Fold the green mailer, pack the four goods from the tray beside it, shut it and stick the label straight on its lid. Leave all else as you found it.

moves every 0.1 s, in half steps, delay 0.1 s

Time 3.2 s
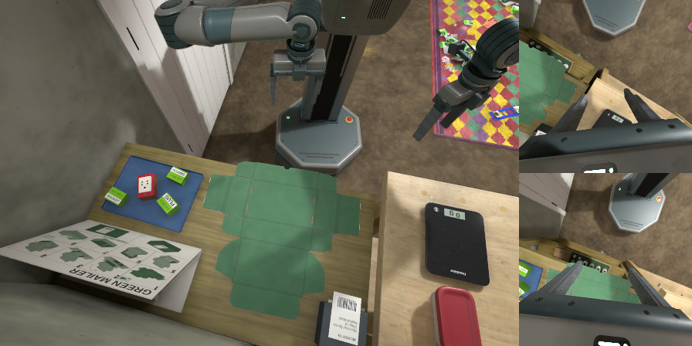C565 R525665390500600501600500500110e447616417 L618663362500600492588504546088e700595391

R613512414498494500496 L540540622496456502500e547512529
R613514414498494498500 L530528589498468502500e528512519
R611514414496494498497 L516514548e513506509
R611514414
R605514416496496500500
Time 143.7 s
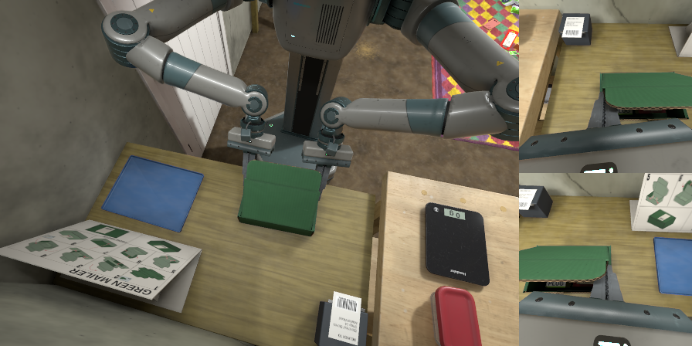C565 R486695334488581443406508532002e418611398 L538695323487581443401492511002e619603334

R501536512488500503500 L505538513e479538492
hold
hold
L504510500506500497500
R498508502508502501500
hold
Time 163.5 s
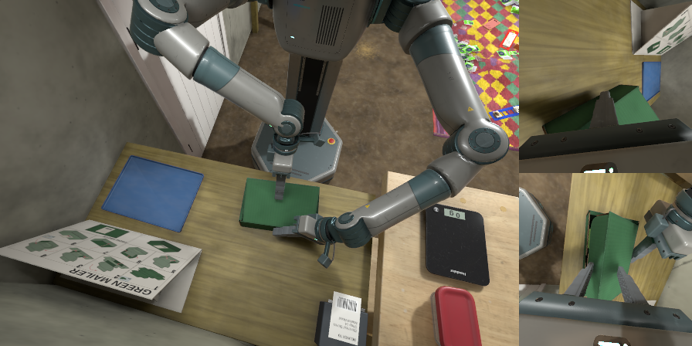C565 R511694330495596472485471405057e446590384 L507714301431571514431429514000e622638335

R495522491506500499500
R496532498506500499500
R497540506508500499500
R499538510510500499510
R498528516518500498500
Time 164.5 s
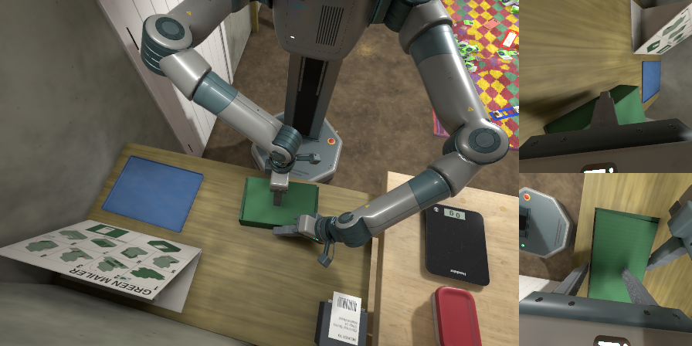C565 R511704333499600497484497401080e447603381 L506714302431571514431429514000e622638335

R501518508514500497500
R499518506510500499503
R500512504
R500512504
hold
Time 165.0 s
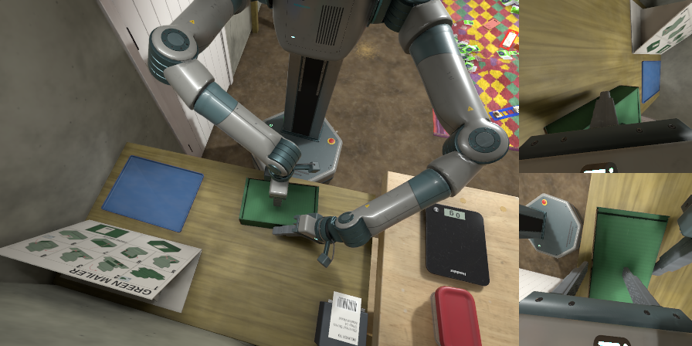C565 R511707334501600507484507401083e449607379 L506713302431571514431429514000e622638335

R500512504
hold
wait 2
R496486504504500496497e498494502 L515476491500494500500
R486462503503500494500e481482510 L532454483500490500500
R456446498499500488496e445478527 L546436480498492500500
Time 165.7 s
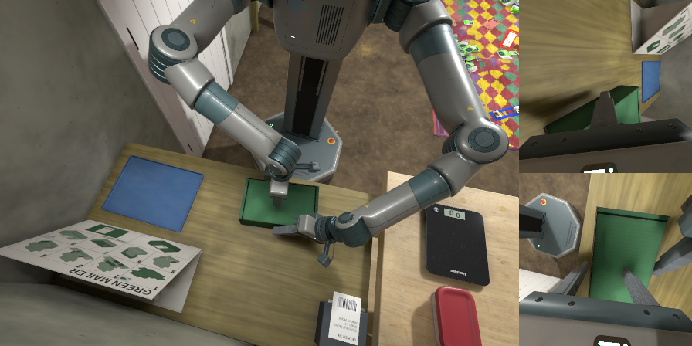C565 R511707334501600507484507401083e449607379 L507713302431571514431429514000e623638335

R426446495494500481496 L547434488494500495507e538450506
R398456490490500475500 L548444484485512489500e516450500
R385464487487502473496 L546458476474526481504e498450496
R381468485487502471500 L549474467464538474500
R385468485487502471496 L552482459457544472504
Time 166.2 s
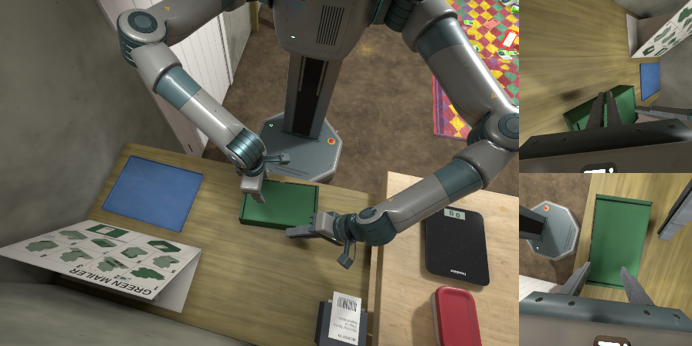C565 R495697332515599502485504401072e429604390 L518701297435575510428434522007e630627335

R385468487487500471500 L555486455453548467500
R391468487487500473496 L555486455451550467504
R422476493492500481500 L555484453451550467500
R462488498497500492496 L555484453451548467504
R492496499498500498500 L555486449451548467500
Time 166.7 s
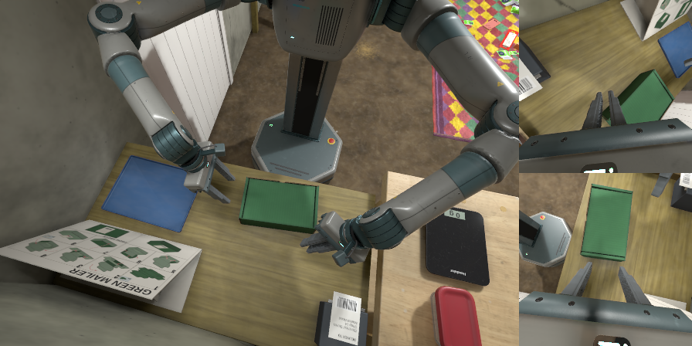C565 R471690329536593492485498401064e407611408 L529698286456590500432467566015e627617335

R504498500500500500496 L555490447451548467504
L553492447451548465500
R502498502500500500496 L551494451451548465504
L549498450451548467500e500478502
R500498502500500500496 L549502448453550467503e502484502
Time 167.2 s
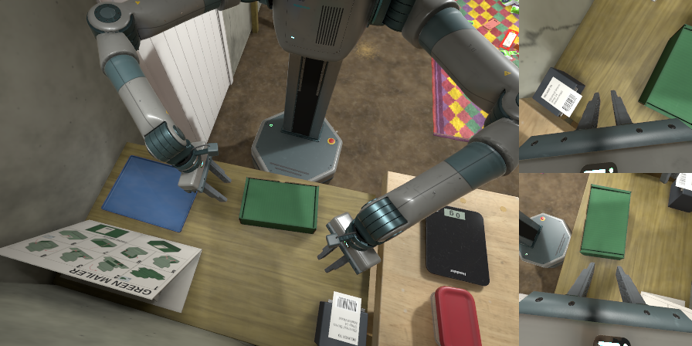C565 R470690328537593492485498401052e407612409 L541696274476594477460512591027e626609335

L551506449453550467500e508492503
R502500502500500500496 L549508448451548467504e512498503
L547508448451548467500
R502498502500500500496 L543506452453546469500
L529504469468532479500
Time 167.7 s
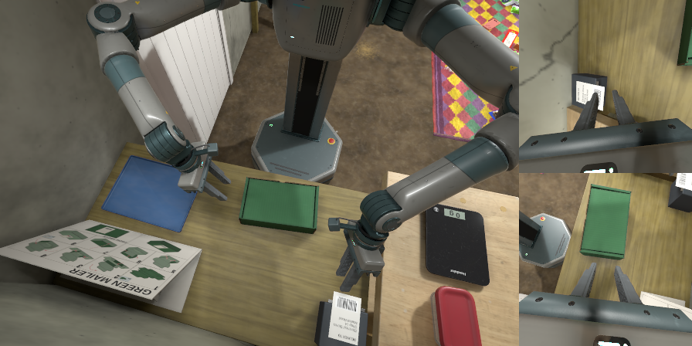C565 R470690328537593492485498401044e407611409 L552697262485585450503551586034e630606336

R500498502500500500496
hold
R500498504498500500496 L500498502
L500498502500500500500
R500498504500500500495
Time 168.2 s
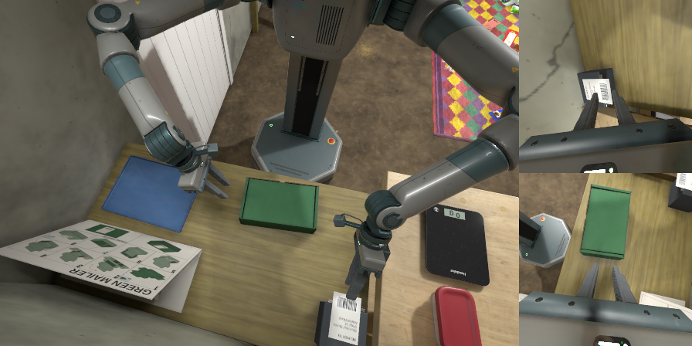C565 R470690328537593492485498401032e407611409 L555698258484579441520561576034e632607337

R500498502
hold
L500500500
L503516494500498500500
L505532486
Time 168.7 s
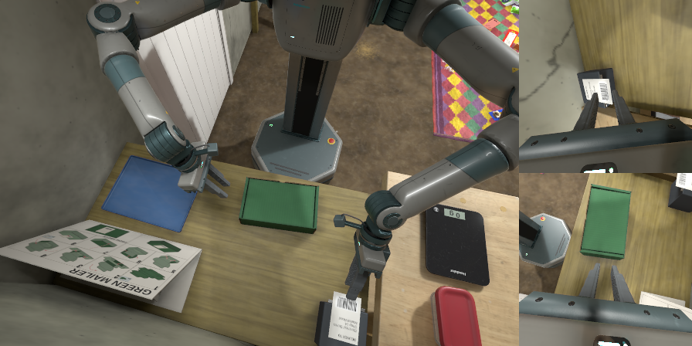C565 R469690328537593492485498401027e407611409 L555698258484579441520561576034e632607337

L503542486
L501542488
L499530488
L497520488
L494506481
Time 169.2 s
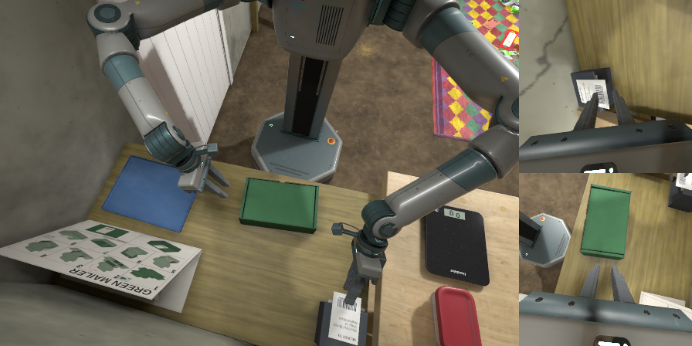C565 R469690328537593492485498401027e407611409 L556707254485579441520561577034e630613336

L494502479
L496496483e484518494
L499490492e496518498
L498482498
L500472500
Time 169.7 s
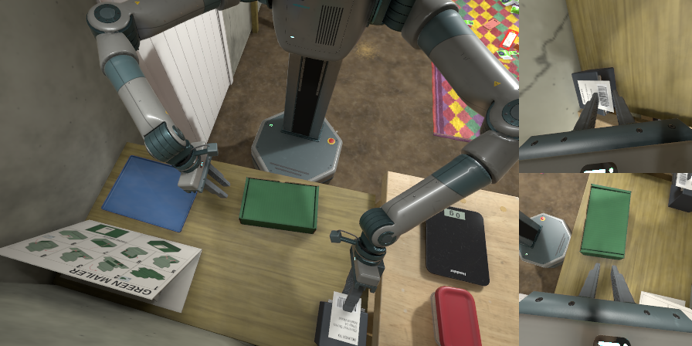C565 R469690328537593492485498401027e407612409 L555707250485579441520561577034e628616335

L500468500
L500468500498498500496
L500478500
L500490502500500500496
hold
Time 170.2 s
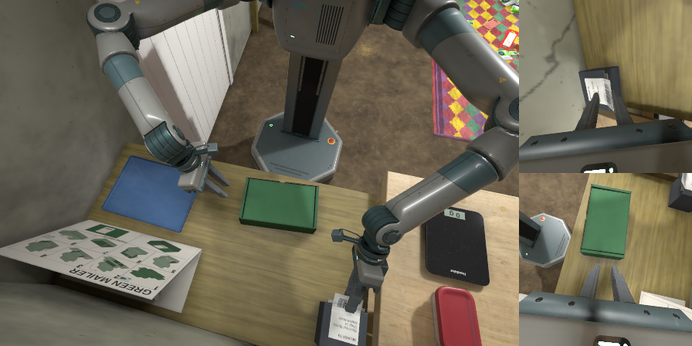C565 R469690329537593492485498401027e407611409 L555702250485579440519562576030e629613335

L500496502500500500496
hold
L500498502500500500496
hold
L502498504500500500496
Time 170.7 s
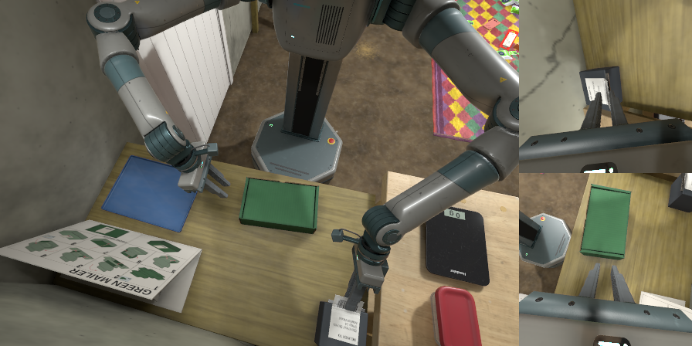C565 R469690329537593492485498401027e407611409 L554701250485579440519562576018e629613335

hold
L502498504500500500496
L500498502
L500498502500500500497
hold
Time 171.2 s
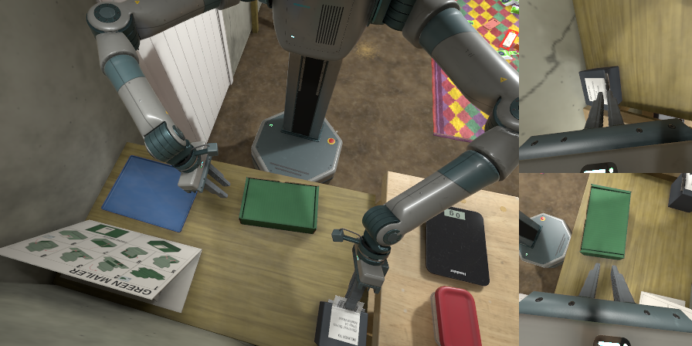C565 R469690329537593492485498401027e407611409 L555701250485579440519561577009e629613335

L500494502500500500497
L500478502
L500456502
L500438504
L499430508
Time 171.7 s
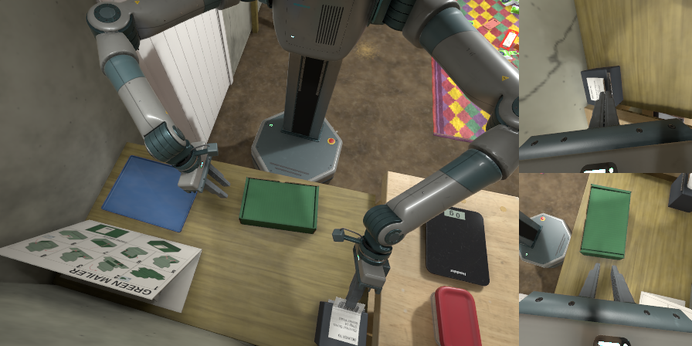C565 R469690328537593492485498401027e407611409 L555699250485579441520561577000e629612336

L494428518
L487434531e499460506
L471452553500498500500
L455470574
L443484589500496500500
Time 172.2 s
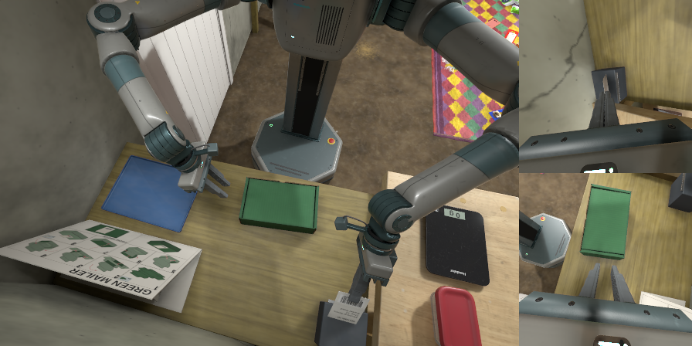C565 R470690329537593492485498401027e407612409 L552685254485579440519561577000e631603337

L436492596500496500500
L434496600500496500500e459486492
L434498602500496500500
L434496600500496500500
L434496600500496500500
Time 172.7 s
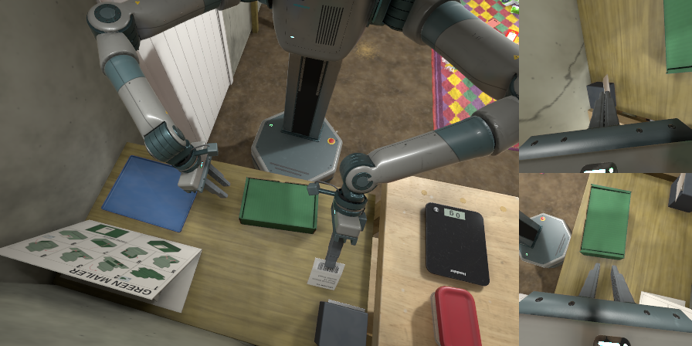C565 R469690328537593492485498401027e407612409 L539683275487579440517562577000e625599336

L434496600
L434498602502496500500e427492491
L436498602e418486494
L434496600500496500500e412490496
L436496600500496500500e410496497
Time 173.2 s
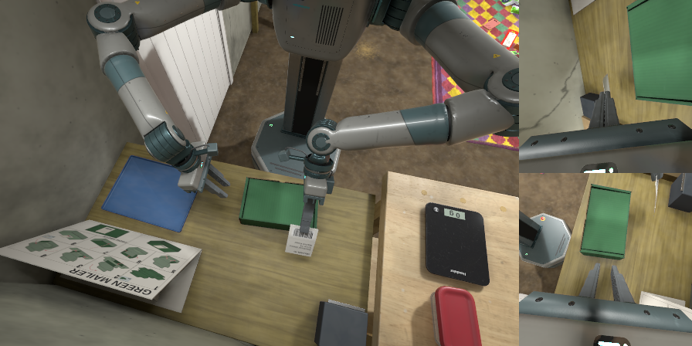C565 R469690328537593492485498401027e407612409 L524682297488579439514562577000e611597335

L434498600e408502499
L436498600500496500500e401498505
L439498595
L459496566
hold
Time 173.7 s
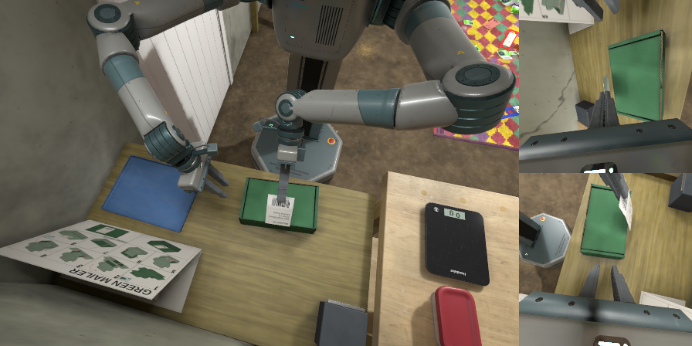C565 R469690329537593492485498401027e407612409 L509682320490578439512562577000e590596335

L499498510
L502498502502500500500
hold
hold
L500506504
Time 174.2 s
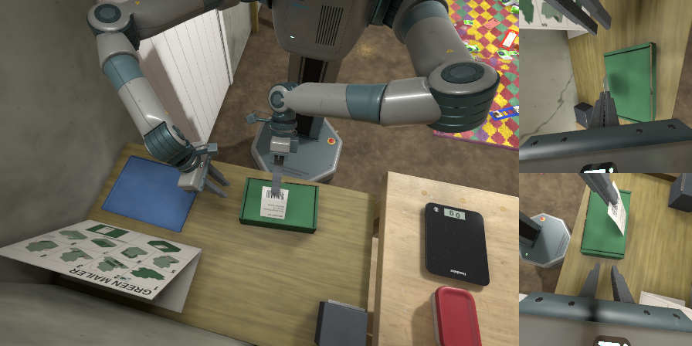C565 R469690328537593492485498401027e407612409 L507682324491579439512561578000e586596336

L497512508
L499518508500498500500
R508500501 L500516504
R531506493506498501500 L502516502
R558514483514494499500 L504514504
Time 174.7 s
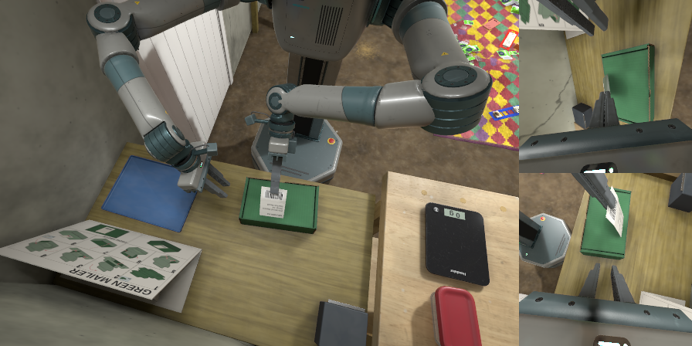C565 R469690329537593492485498401027e407612409 L506685324491579439512561578000e584598336

R579518475520492498500 L506520517
R585522474522492498500e588522418 L507528527
R585522476520492498500e592522422 L507536535
R582524482518492500500 L507540537
R580526488516494504500 L505544533
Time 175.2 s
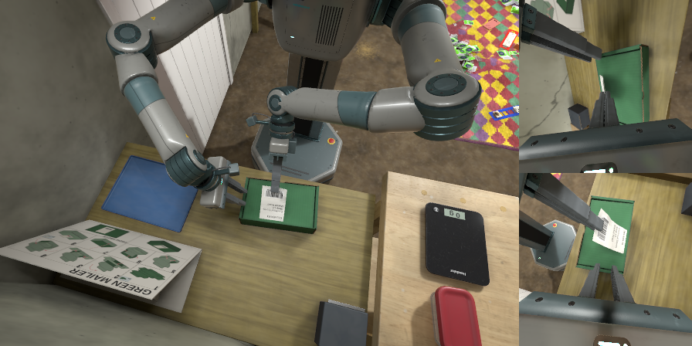C565 R484694323539592507490512401027e422615394 L507690328491579439512561578000e582601335

R581528492511496509500 L506544525
R581532498507498513500 L505542515
R574532501502500516500 L503536508
R552522503 L501522506
R526512502 L500510504
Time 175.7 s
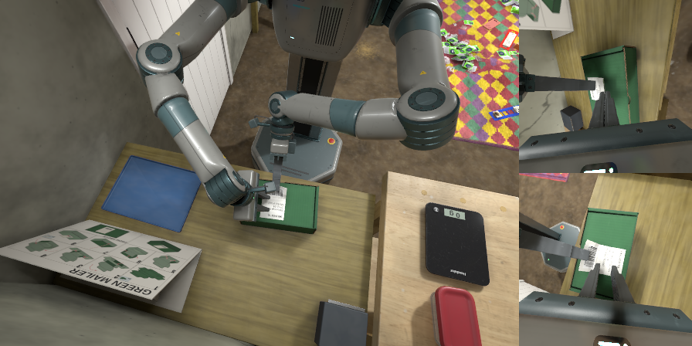C565 R502701321532593517492520402027e439619383 L508700333491579439512561578000e579609335

R506512503 Le498498500
R500518504
R500526502500500500500
R500528502 L502498500500500500514
R502522502
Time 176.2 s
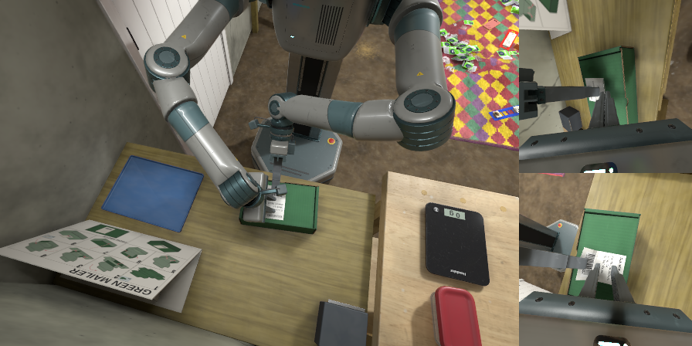C565 R505705321530594516491520402026e442620381 L507701333491579439512561578000e578610335

hold
hold
L502498502
hold
L502498502500500500500
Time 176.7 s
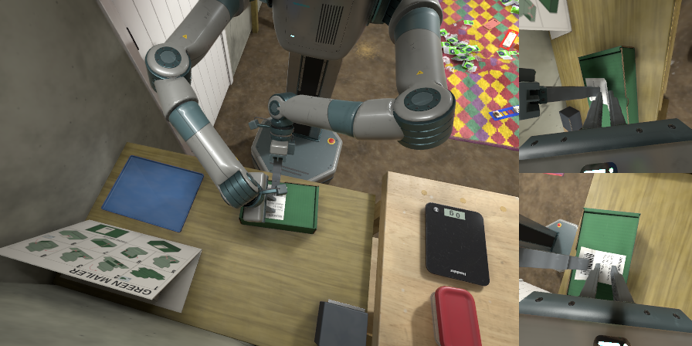C565 R505705321530594516491519402025e443620381 L507701333491579439512562578014e578610335

hold
hold
L505498515
L505496527
L507496537
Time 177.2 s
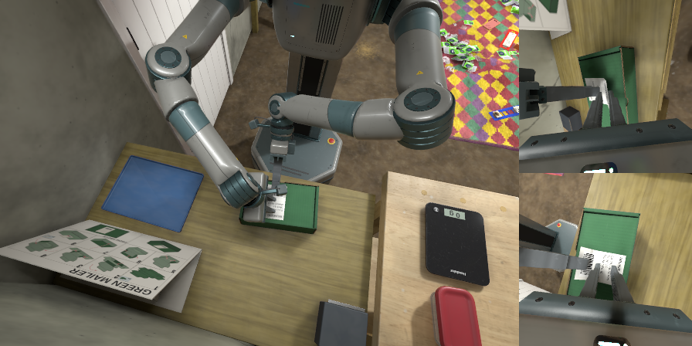C565 R505705321530594516491519402026e443620381 L508701334491579439512562578014e578610335

L506494541
L506492543
L506488543
L505490531
L509492515504500500500
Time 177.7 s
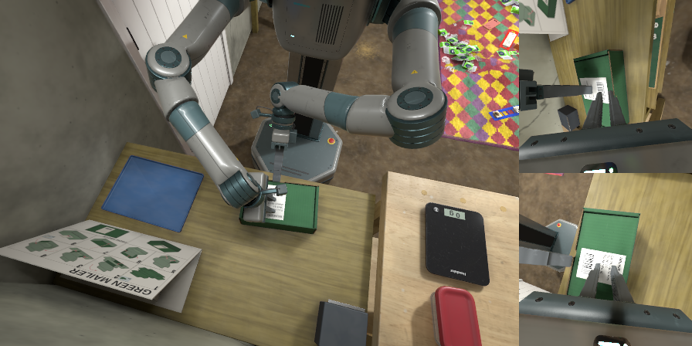C565 R505705321530594516491519402026e443620381 L509700342491579439512562578014e574610336

L532486501516500502500
R502518502 L559474494532500505503e620464483
R502502502500502504500 L580464486541502508500
R502484504495502512500 L589462474543504510504
R505470515486504521500 L596466461541504510500
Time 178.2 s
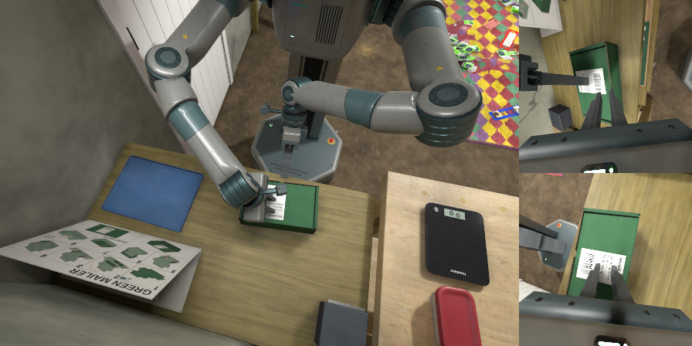C565 R505705321529594516491519402026e443620381 L517696343489587451511550586017e590605333

R507462529479504530500 L601470451537504512504
R508472545474504536500 L606470444535504511500e691496538
R509488553476504536500e526416500 L606472440535506511505
R506506545483502527500 L607472436535506511500
R503518530492500517500 L598474439531504511500
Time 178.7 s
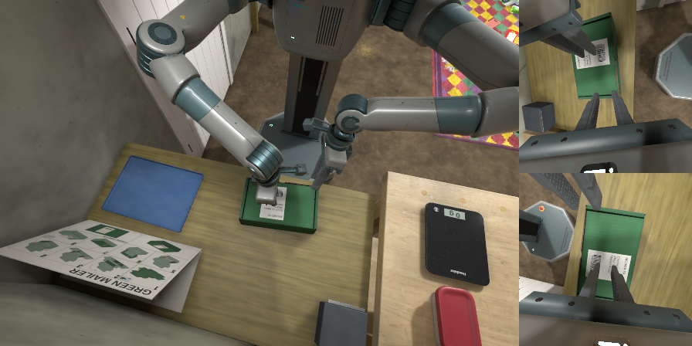C565 R507701327508600501486502401027e443603382 L540689332480596480511523597030e635602338

R498528516 L566484458521504508500
R497530508502500504500 L530492481
R495530506
R497530506
R500520504
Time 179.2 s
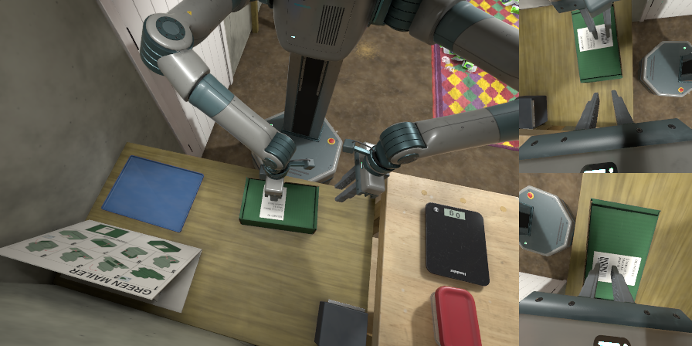C565 R507706331500600498485498401027e447602381 L553686323474597495513508599030e652605345

hold
hold
hold
hold
hold
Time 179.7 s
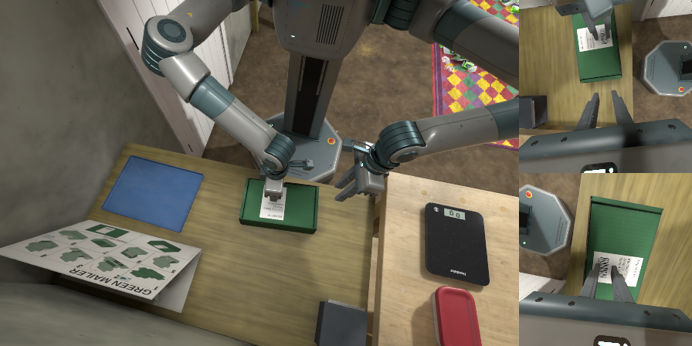C565 R507708331499600497485497401027e447603381 L553686323475597495513509599030e652605345

hold
hold
hold
L498500500
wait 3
R500488502
R498464504500500498500
R488442503498500496500
R471432505499500490500
R447436507498500484500
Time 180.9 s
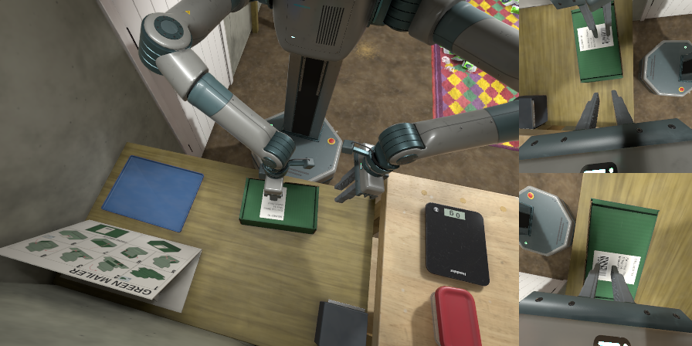C565 R506703331500600497485497401027e446600382 L553686322475597495513508599030e652605345

R425442507498500478500e402492557
R411446506497500474500e389502570
R405448507497500470500e386512577
R403446507495500469500
R407450507495500471500
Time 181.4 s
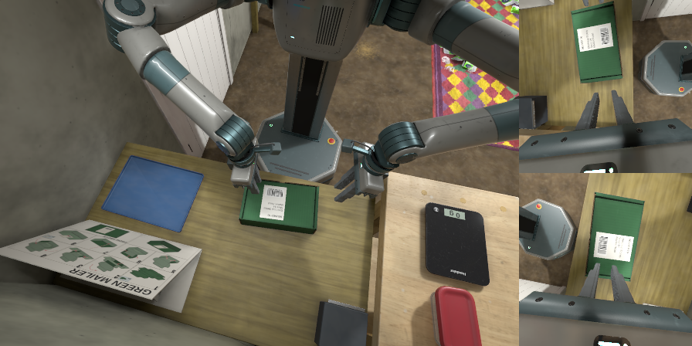C565 R491690332517598495485498401027e424598395 L553686323475597495513509599030e652605345

R435466506496500480500
R467484505499500490500
hold
hold
hold
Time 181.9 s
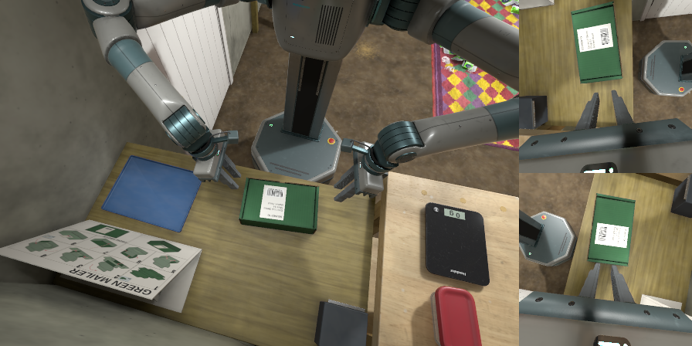C565 R478684333531595493485497401027e411601407 L553686323475597495513509599030e652605345

hold
L500498504
hold
hold
R500498502
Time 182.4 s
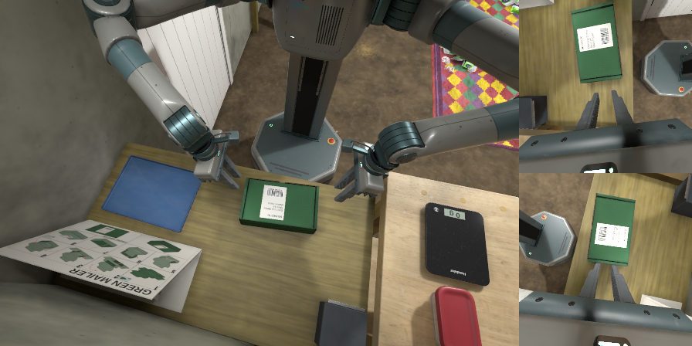C565 R478684333530595493484497401027e411601407 L553686323475597495513509599030e652605345

hold
hold
hold
hold
hold
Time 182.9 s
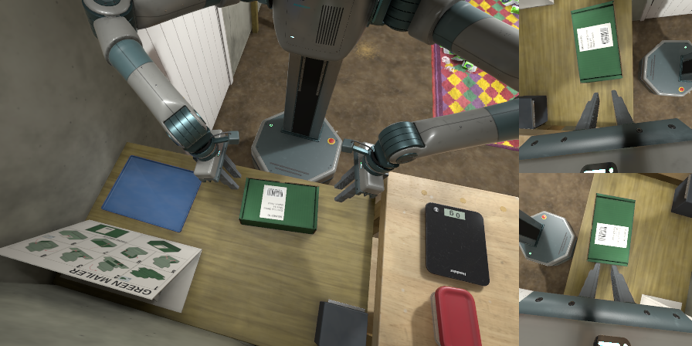C565 R478684333530595493484497401027e411601407 L553686323475597495513509599030e652605345

hold
hold
hold
hold
hold
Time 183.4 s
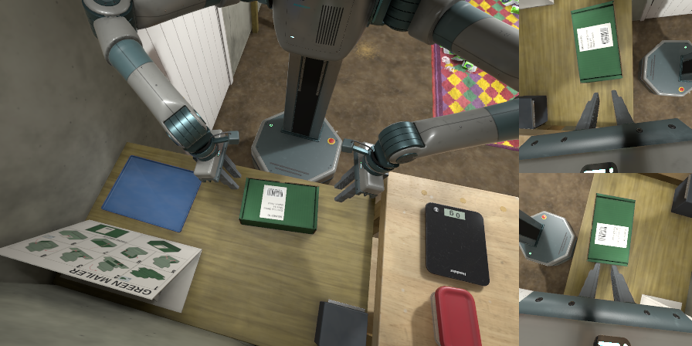C565 R478684333530595493484497401027e411601407 L553686323475597495513509599030e652605345

done
